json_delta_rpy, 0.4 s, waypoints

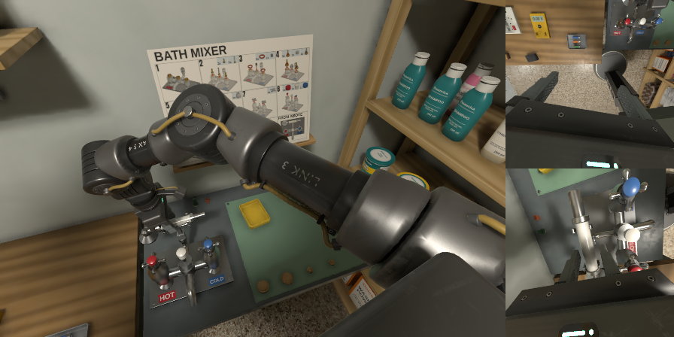R 571 -6 186, 4 -21 -98, -99 15 -8, 36. L 400 271 531, 0 0 -100, -39 -92 0, 110. Base. Head -27 43. Camera 124 -37 761, 65 -33 -69, -46 -89 0

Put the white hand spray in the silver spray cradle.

{"right": {"position": {"x": -38.8, "y": -24.0, "z": 63.5}, "rotation": {"roll": 2.7, "pitch": 0.1, "yaw": 0.1}}, "left": {"position": {"x": -0.5, "y": 0.0, "z": 0.2}}, "base": {"forward": 0.2, "left": 0.0, "turn_left": 0.0}, "head": {"pan": 0.1, "tilt": 0.0}}
